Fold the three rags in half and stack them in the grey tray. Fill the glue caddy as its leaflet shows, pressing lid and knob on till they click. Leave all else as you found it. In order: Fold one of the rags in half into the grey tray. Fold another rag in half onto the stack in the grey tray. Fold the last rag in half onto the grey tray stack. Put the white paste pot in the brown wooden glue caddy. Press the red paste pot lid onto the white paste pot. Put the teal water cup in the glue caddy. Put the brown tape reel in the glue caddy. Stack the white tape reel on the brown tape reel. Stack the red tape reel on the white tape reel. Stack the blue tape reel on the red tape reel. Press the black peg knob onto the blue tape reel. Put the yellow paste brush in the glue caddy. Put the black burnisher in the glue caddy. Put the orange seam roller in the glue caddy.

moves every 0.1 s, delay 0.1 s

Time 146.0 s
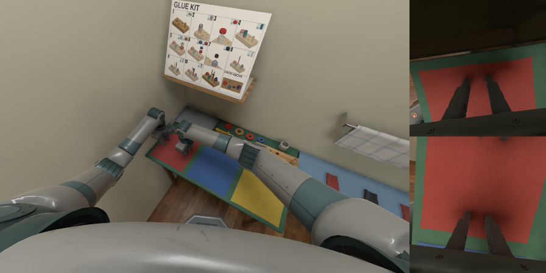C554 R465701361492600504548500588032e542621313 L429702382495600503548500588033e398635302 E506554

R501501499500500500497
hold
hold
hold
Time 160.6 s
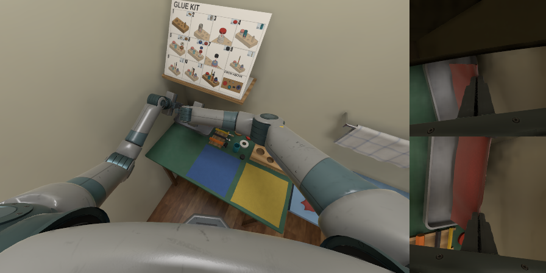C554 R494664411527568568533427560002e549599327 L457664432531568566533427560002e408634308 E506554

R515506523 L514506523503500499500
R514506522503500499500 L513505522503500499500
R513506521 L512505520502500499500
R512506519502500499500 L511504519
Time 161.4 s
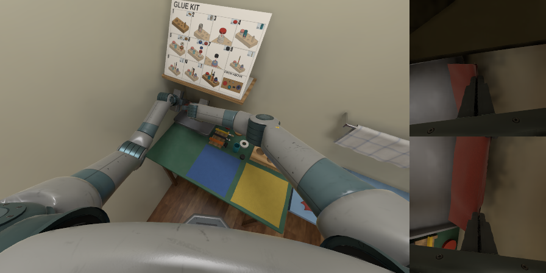C554 R502669427529564571531423557002e546600327 L466669448533564569531424556002e420628318 E506554

R509504512 L508504513
R509504510 L508502511
R507503507 L506502508
R504501504 L504500505
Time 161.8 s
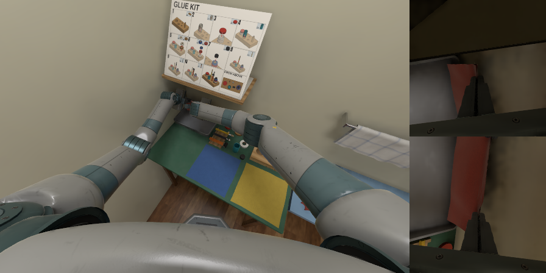C554 R505671432529564571531423557002e543600327 L468671452532564569531423556002e425625322 E506554

R503500501
hold
hold
hold
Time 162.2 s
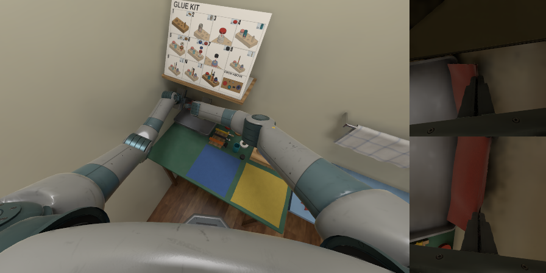C554 R506671433529564571531423557002e542600326 L469671454532564569531423556002e427623323 E506554

hold
hold
hold
hold
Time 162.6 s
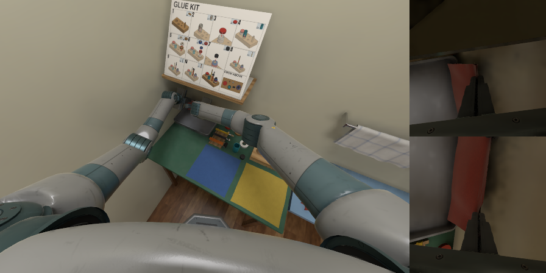C554 R506672433529564571531423557002e542600326 L469671454532564569531423556002e427623323 E506554

hold
hold
hold
L500499499
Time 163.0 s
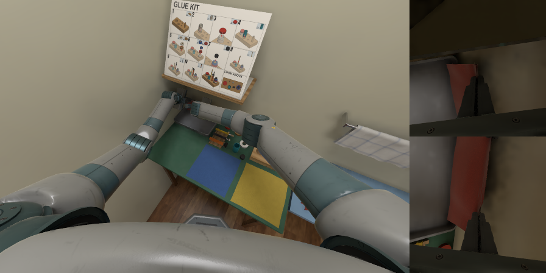C554 R506672433529564571531423557002e542600326 L469671454532564569531423556002e427623323 E506554

R500500497 L499500497
R499502494499500501500 L498502494499500501500
R497506490498501501500 L496505491498500502500
R496508487497501502500 L494508488497500502500
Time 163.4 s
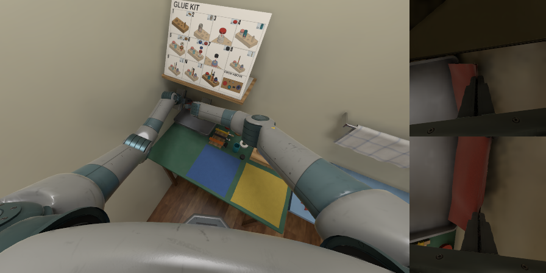C554 R505672432529565571531424557002e542600326 L468672453532565569531424557002e426624323 E506554

R495510486496501502500 L494511487496500502500
R495511487496500502500 L493511487496500502500
R495511487496500502500 L494511488496500503500
R495512487496500502500 L494512487496500503500
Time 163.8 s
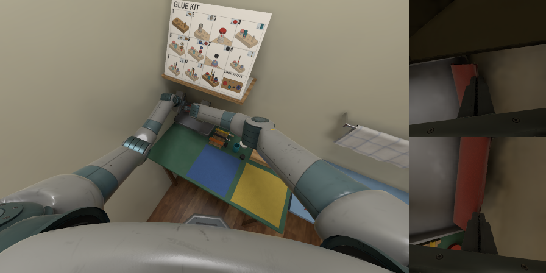C554 R503676429528568568533427560002e542601326 L467675449531568566533427560002e425625322 E506554

R495512486495500502500e495501498 L494512487495500503500
R495512486495500503500 L493512487495500503500
R495512487495500503500 L494512488495500503500e497497501
R496512487495500503500 L494512487496500503500
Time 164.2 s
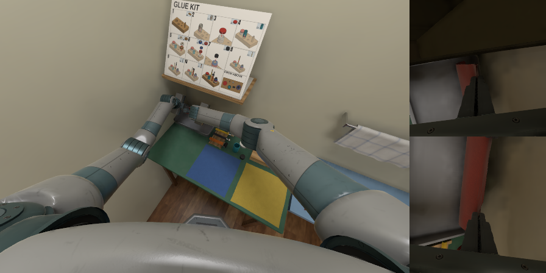C554 R501681425525573564535432564002e541603325 L464681445528573562536432564002e424626320 E506554

R496512487495500502500 L494512487496499502500
R495512486496500502500 L494511487496499502500
R495512486495501502500 L494511487495500503500
R495512486495501503500 L494511487495500503500
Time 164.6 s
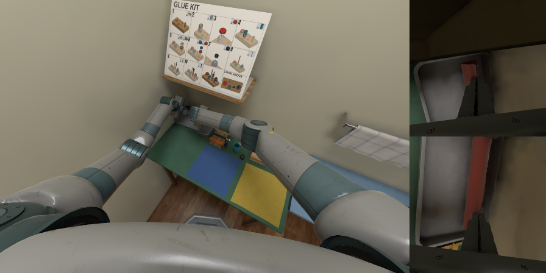C554 R499685421523577560537436568002e541604324 L462685441526577558537436567002e422627319 E506554

R495512487495500503500 L494512488495500503500
R495512487495500503500 L493513487495500503500
R495512487495500503500 L494512488495500503500
R495512486494500503500 L493512487495500504500
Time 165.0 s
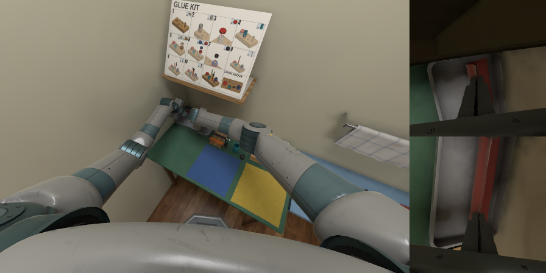C554 R496690417520581555539442571002e540606323 L460690437524581553540442571002e421628319 E506554

R495512486494500503500 L494512487495500504500
R495512486494500503500 L493512487495500503500
R495511486495500503500 L494511487495499503500
R495510486495500502500 L493510487495499503500
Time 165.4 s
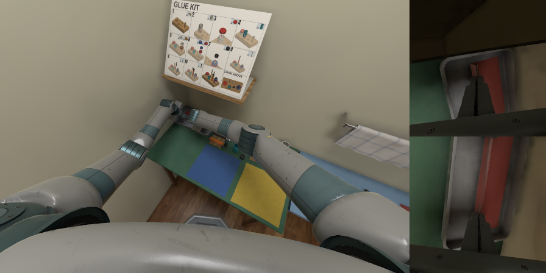C554 R494695413517585550541448575002e539607322 L457695433521585548542448574002e421628318 E506554

R495508487496500502500 L494508488496500503500
R497505489497501501500 L495505490497500502500
L497502493498500501500
hold
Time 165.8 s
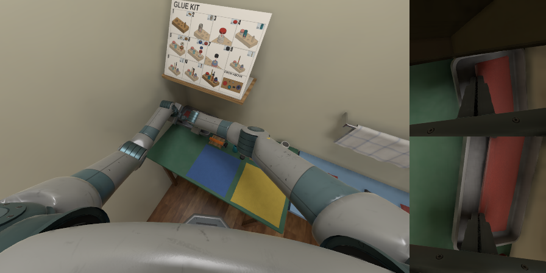C554 R492698409515588546543452577002e539609321 L455698429518588544543452577002e420629318 E506554

R501499498499500500500
hold
R501498498
hold
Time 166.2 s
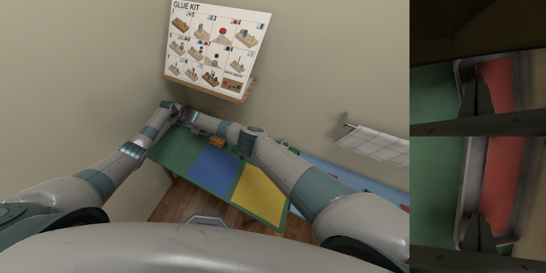C554 R492698409515588545543453577002e538609321 L455698429518588543543453577002e420629317 E506554

R502498498500500500512 L501497500500500500512
hold
hold
hold
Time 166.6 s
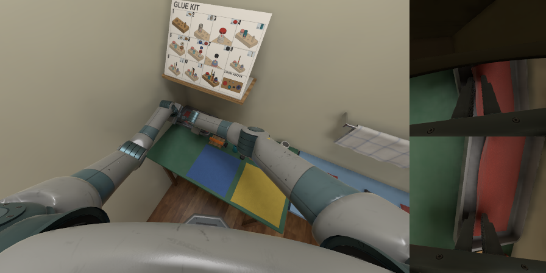C554 R492698409515588545543453577014e539609321 L455698429518588543543453577014e420629318 E506554

hold
R500495498 L501496497
R499492496 L500493495
R499489495 L498490494
R498488494 L498488494
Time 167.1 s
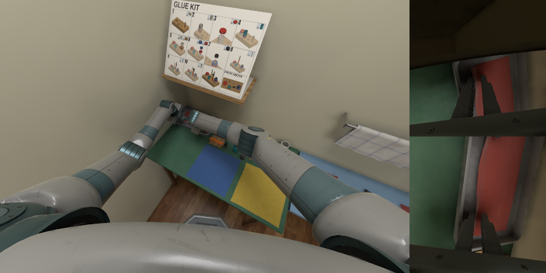C554 R492697408515588545543453577014e539609321 L455697429518588543543453577014e420629317 E506554

R498487493 L498487494
R498487493 L498487494
R498485492 L497485492500500501500
R497482491499500501500e506493506 L496482490499500501500
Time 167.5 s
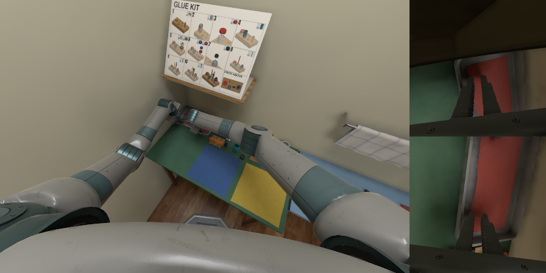C554 R491694407515588545543453577014e542608322 L454694427518588543543453577014e417630316 E506554

R496479489498500501500 L496479489498500501500
R496478489497500501500 L495477490498500501500
R496482491498500501500 L496481491498500501500
R498489494
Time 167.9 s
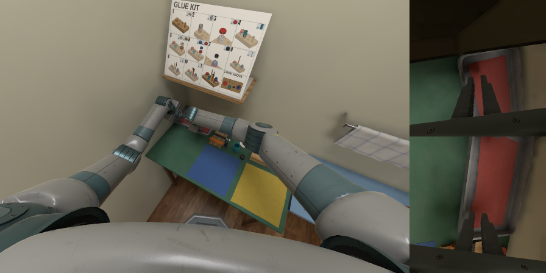C554 R490687404514589544543455578014e546606323 L452687424517589542543455578014e414630314 E506554

hold
R501498498
hold
R501499499500500500503
R502499493499500501500 L502498493499500501500e498499501
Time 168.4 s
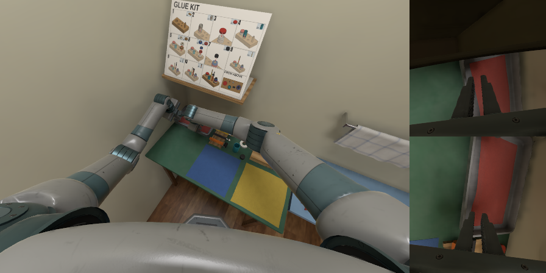C554 R489685402514589543543456579014e547605324 L452685423517590541544456578014e413630314 E506554

R503499483498500501506 L504498484498500502506e496502497
R506499469496500502500 L506499470496500503500
R508499456494500503511 L509499456494500503505
R511499447492500504500 L510499447493500504500
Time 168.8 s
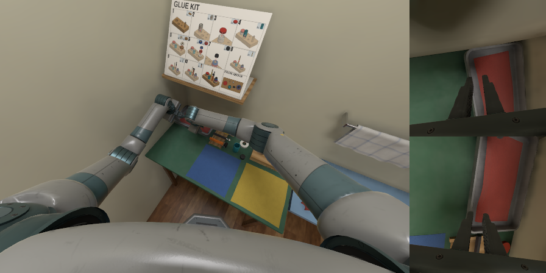C554 R490685396512591540544459580025e551607323 L453684417515591538545459580026e411631313 E506554

R512499443492500505505e537512491 L512499443492500504504
R516502444492500505500e538511490 L516502444492500504500
R522504447492500504504 L522505447492500504505
R527507450492500504500 L527507450492500504500
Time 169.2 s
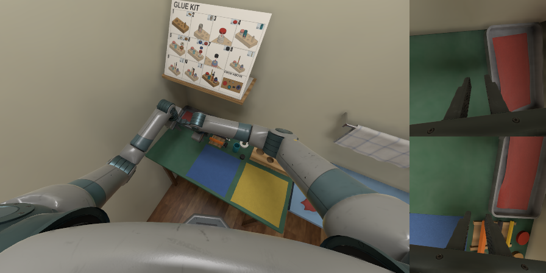C554 R494685378507594532546468583034e564611321 L457685399511595530546468583035e409636305 E506554

R531508451492500504505 L530508452493500504505
R532509452493500503500 L532508452493500504500
R533509452493500503505 L533508452493500504505e519511490
R532509452493500503500 L532508452493500504500e519510491
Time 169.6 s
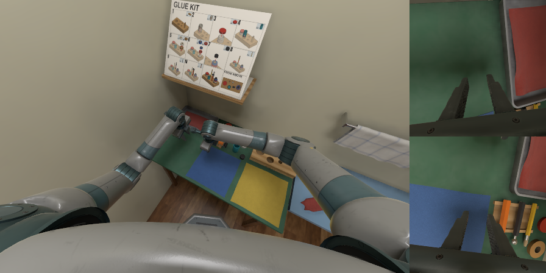C554 R502687363503597525547476585039e579616314 L465688384507597524547476585039e413641300 E506554

R532509452492500504505 L531509453493500504504
R531508453493500504500 L532509453493500503500
R531508453493500503504 L532509453493500503505
R531508453493500503500 L532508453493500503500
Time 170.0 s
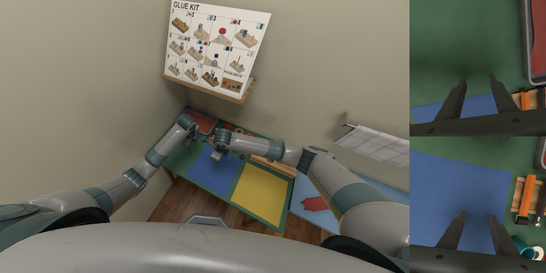C554 R514691346498599517548486587053e593619306 L477691366502599515548486587054e420645296 E506554

R531509453493500503500 L531508453493500504500
R527511459493500503500 L526510459493500504500
R521513467494500503500 L521512469494500503500
R513515479495500502500 L513515480495500502500
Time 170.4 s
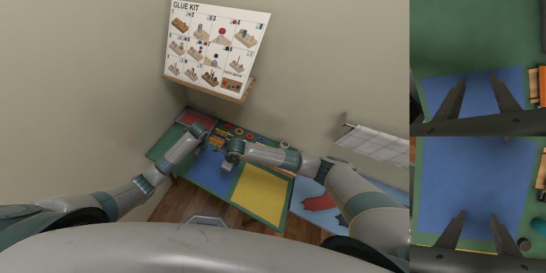C554 R524694331495599509548495587053e606620296 L487694351497600507548495587053e428649291 E506554

R507515488496500502503e508501492 L507516489496500502500e507500499
R503514494e502501497 L503515494
R501511497 L501512498
R500508498 L500508499
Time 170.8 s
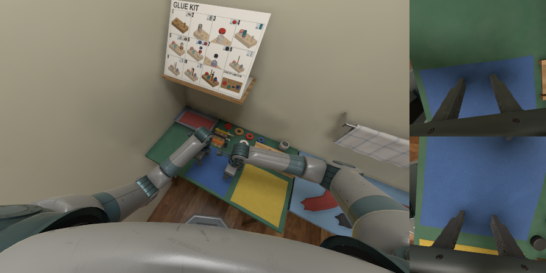C554 R527700326492600505548500588056e610621292 L490700347495600503548500587053e432650289 E506554

R499505499 L500505499
R499503499 L499503499
R499501499500500500497
hold
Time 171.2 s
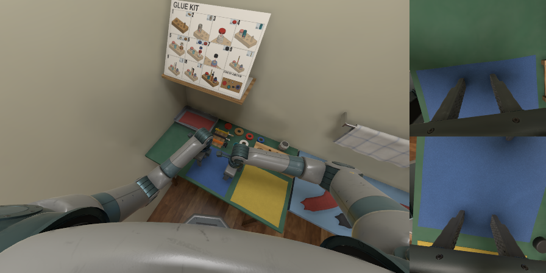C554 R527701327492600504548500588056e610622292 L490702348495600503548500587053e432650289 E506554

hold
R499501499500500500509
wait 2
R499501499500500500490 L499501499
R499501499500500500509
hold
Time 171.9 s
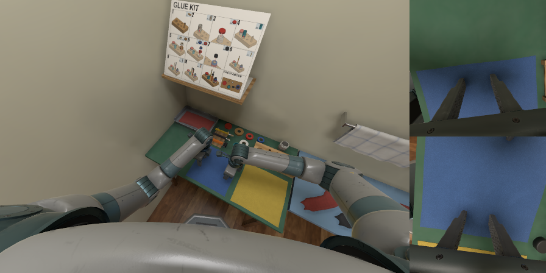C554 R527701327492600504548500588046e610622292 L490702348495600503548500587053e432650289 E506554

hold
R500501500500500500493 L499501499500500500494
hold
hold
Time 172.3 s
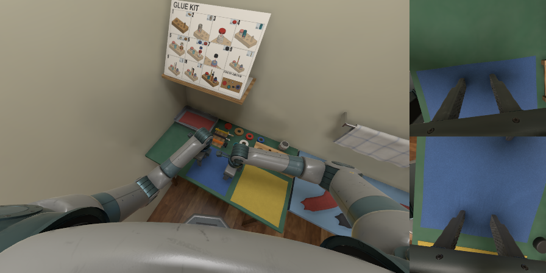C554 R527701327493600504548500588047e610622292 L490702348495600503548500587048e432650289 E506554

L499501499500500500497
hold
hold
R499501499500500500492 L499501499500500500494
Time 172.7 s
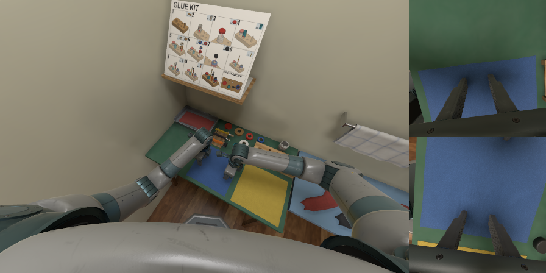C554 R527701327493600504548500588047e610622292 L490702348495600503549500587045e432650289 E506554

hold
hold
hold
hold
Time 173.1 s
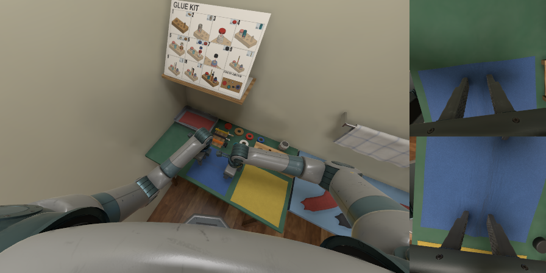C554 R527701327493600504548500588040e609622292 L490702348495600503549500587039e432650289 E506554

hold
hold
hold
hold
hold
hold
hold
hold
hold
hold
hold
hold
hold
hold
hold
hold
hold
hold
hold
hold
hold
hold
hold
hold
hold
hold
hold
hold
hold
hold
hold
hold
hold
hold
hold
hold
hold
hold
hold
hold
hold
hold
hold
hold
hold
R500501499500500500492 L499501499500500500492
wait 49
R499501499500500500492 L499501500500500500492
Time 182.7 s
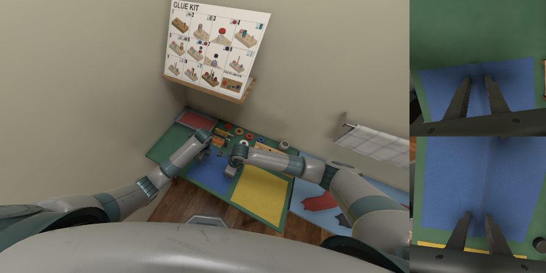C554 R527701327493600504548500588032e610622292 L490702348495600503549500587032e432650289 E506554

hold
hold
R500501499500500500497
hold
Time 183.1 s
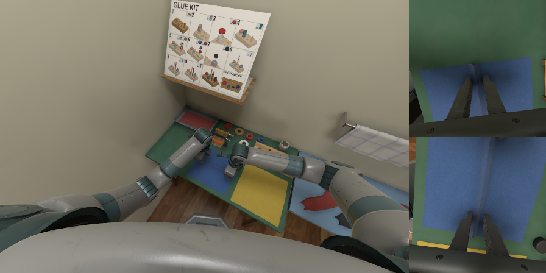C554 R527701327493600504548500588024e609622292 L490702348496600502549500587024e432650289 E506554

hold
R500501499500500500494 L499501499500500500492
hold
R500501499500500500493 L499501499500499501493
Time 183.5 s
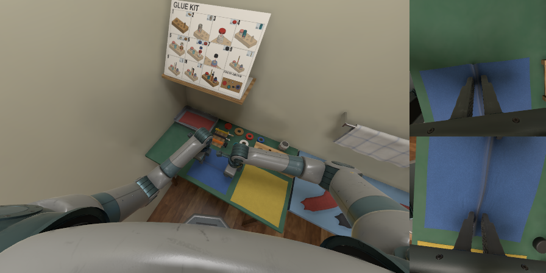C554 R527701327493600504548500588016e610622292 L490702348496600502549500587016e432650289 E506554

hold
L499501499500500501497
L499501499500500500500
L499501499500500500506
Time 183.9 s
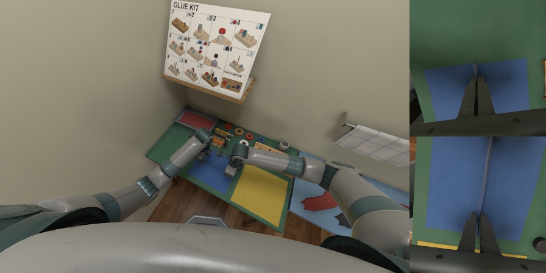C554 R527701327493600504548500588008e610622292 L490702348495600502548500588003e432650289 E506554

hold
R500501499500500500495 L499501499500500500494
hold
hold
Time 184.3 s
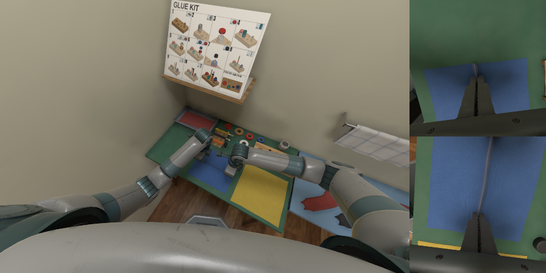C554 R527701327492600504548500588002e610622292 L490702348495600502548500588002e432650289 E506554

hold
hold
R500501499500500500490
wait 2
R500499499501500500500 L499499500501500500500
R500496500502500499500 L499496500502500499500
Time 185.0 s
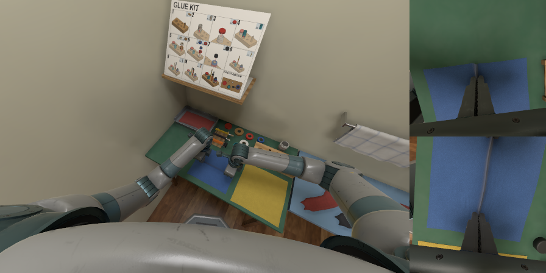C554 R527701327492600504548500588002e610622292 L490702348495600502548500588002e432650289 E506554

R500490500503500498500 L499490500503500499500
R500484501504500498500 L499484500504500498500
R500479501505500497500 L499479500505500497500
R501477501506500497500 L499476500506500497500
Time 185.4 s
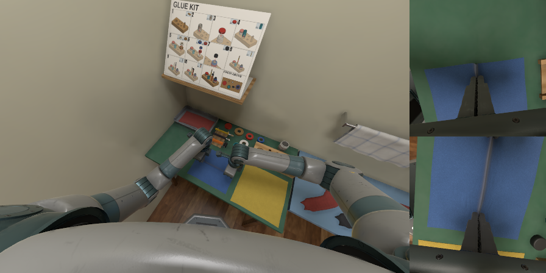C554 R527699327494600507548497587002e610621292 L490699348496600505548497587002e431650288 E506554

R501475502507500496500 L500474501507500496500
R501474503508500495500 L501473502508500496500
R501472505509500494500 L501472504509500495500e489499499
R501471505510500494500 L501471506510500495500
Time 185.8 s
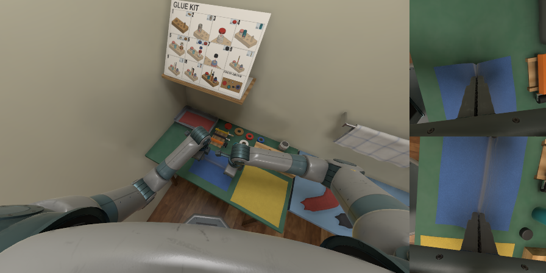C554 R528692327497599513548490587002e610620294 L491692348500599512548489587002e429651287 E506554

R501470507511500493500 L501471507512500494500
R501470508512500493500 L501470508512500493500
R500471510513500493500 L500471510513500493500
R499472512513500493500 L499472512512500493500
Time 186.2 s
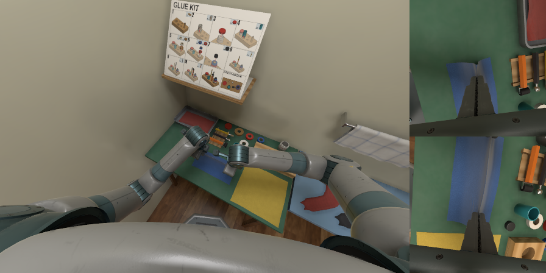C554 R528681330505596527547474585002e608618297 L491681351508596526547474584002e425651286 E506554

R497475514512500493500 L497475514512500494500
R494476518511500494500 L494476517511500494500
R491478521510500494500e481493520 L491478521510500495500e483496504
R489480523509500495500e480492520 L489479523509500495500
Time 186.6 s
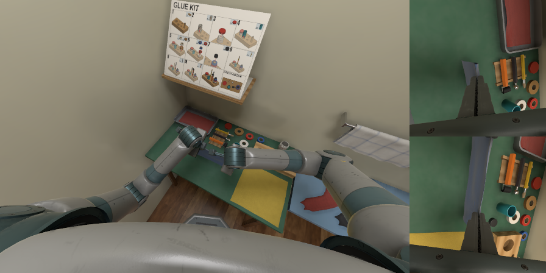C554 R527672335512591540544459580002e603617302 L490672355515591539544459580002e421651284 E506554

R488481524509500495500e479492520 L488481524509500495500
R487482524508500495500e479493518 L487482524509500495500
R486484524508500496500e478493517 L486484525508500496500
R483486524507500496500 L483487525507500497500
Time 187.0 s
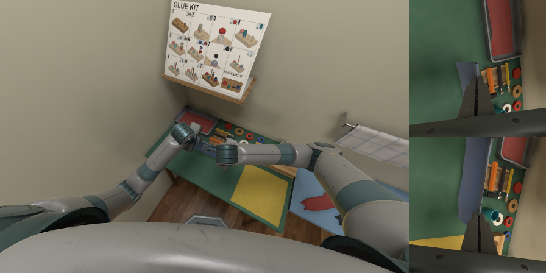C554 R524666343517585549541448575002e596614308 L487666364520585548541448575002e415649286 E506554

R481490526506500497500 L481491526506500497500
R479493527505500498500 L478493526505500497500
R477496527504500498500 L477495527504500498500
R476497527 L476497527503500498500
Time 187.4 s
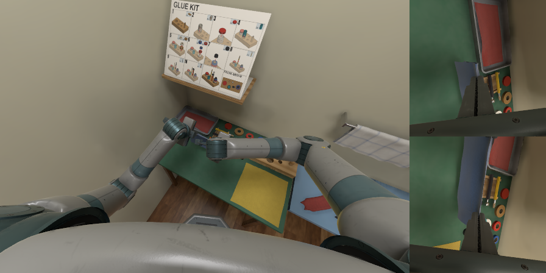C554 R518662352521581555539441571002e588612314 L481662373523581554539442571002e409647287 E506554

R476498527503500499500 L476498527503500499500
R476498527503500499500 L476498527503500498500
R476498526504500499500 L476497527504500499500e482490507
R476498526504500499500 L476497527504500498500
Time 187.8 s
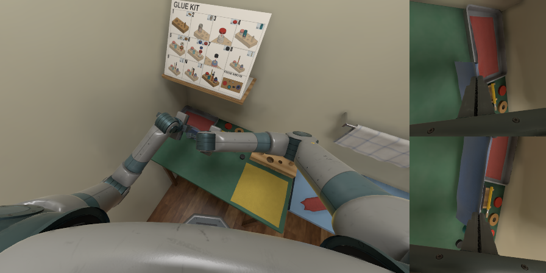C554 R510662362523579557538439569002e579611318 L473662382525579556538439569002e403645289 E506554

R477498526503500499500 L476497526
R477497527503499499500 L476498527503500498500
R478497528503499499500 L477497527503500499500
R479497528503499499500e474490509 L479497528503500499500
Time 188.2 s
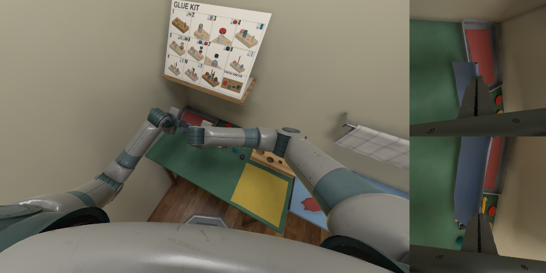C554 R501661372524576560537436567002e570610321 L464661392527576559537436567002e398641291 E506554

R482498528503500499500e476489509 L482497529503500499500
R485498529503500499500 L485498530503499499500
R490499531503500499500 L489498531503499499500
R493499532503500499500 L492498531503500499500
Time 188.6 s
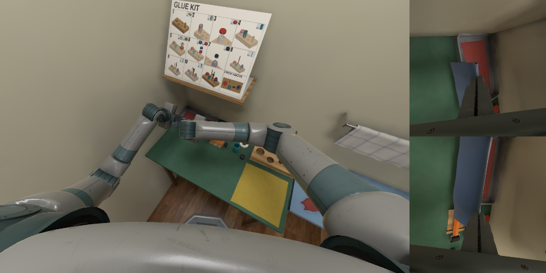C554 R495661382525574562536433565002e561606324 L458661402528574561536433565002e395639294 E506554

R495498532503500499500 L495499532503500499500
R495498532503499499500 L495498532503500498500
R496498532503499499500 L496499532503500498500
R497499532503499499500 L496498532503500499500
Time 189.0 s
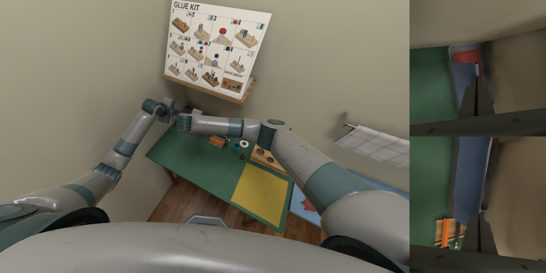C554 R492661393526572564535431563002e556604325 L455661414529572563535431563002e397636299 E506554

R500500531503500499500 L499500531503500499500e510490520
R503501530503500499500 L503501530503500499500e512490520
R508503529503500498500 L507503528503499499500e515492519
R511504528504500498500 L511504527504499499500
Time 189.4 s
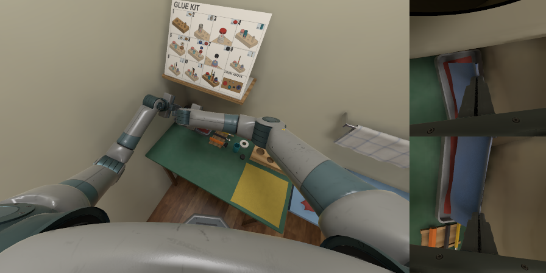C554 R491662404527570567534428561002e551602326 L455661425530570565534428561002e400633305 E506554

R514505526 L513504527504500499500
R514506525503500499500 L515505526503500498500
R515506524503500499500 L514505525503500498500
R515506524503500499500 L515506523
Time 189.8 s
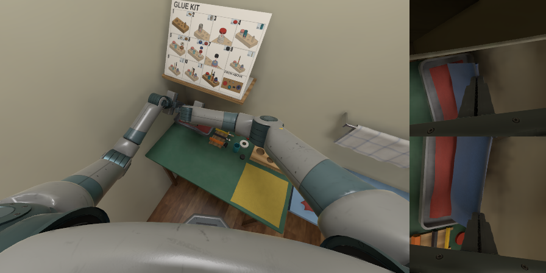C554 R495664414529567569532426559002e549601327 L458663435531567568533426558002e406631310 E506554

R514506521503499499500 L513506522503500499500
R513505519 L512505519
R511505516 L510505517
R510505515e490496502 L510504514
